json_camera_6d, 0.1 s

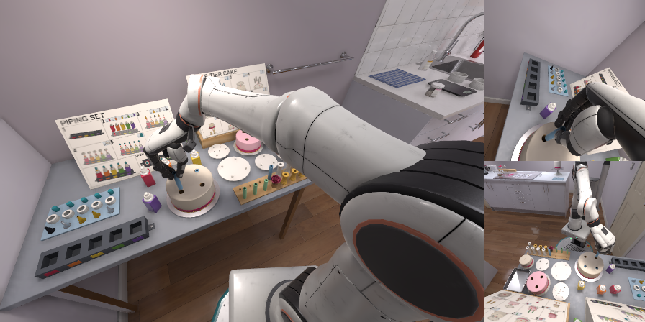R -220 38 596, -1 70 72, -100 -7 6, 4, tips 21 52 176, 34 75 178, 9 80 178, -14 61 79, -32 59 72. Base. Camera 1459, 0 -70 -72
{"arm": {"position": [-0.220, 0.038, 0.596], "rotation": [-0.091, 0.714, -0.694, -0.996, -0.069, 0.060], "gripper": 0.004, "thumb": [0.021, 0.052, 0.176], "index": [0.034, 0.075, 0.178], "middle": [0.009, 0.080, 0.178], "ring": [-0.014, 0.061, 0.079], "little": [-0.032, 0.059, 0.072]}, "base": [0.000, 0.000, 0.000]}

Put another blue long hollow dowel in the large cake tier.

{"arm": {"position": [-0.220, 0.041, 0.598], "rotation": [-0.091, 0.719, -0.689, -0.996, -0.081, 0.048], "gripper": 0.000, "thumb": [0.022, 0.063, 0.173], "index": [0.032, 0.071, 0.176], "middle": [0.009, 0.075, 0.176], "ring": [-0.014, 0.061, 0.079], "little": [-0.030, 0.059, 0.073]}, "base": [0.000, 0.000, 0.000]}
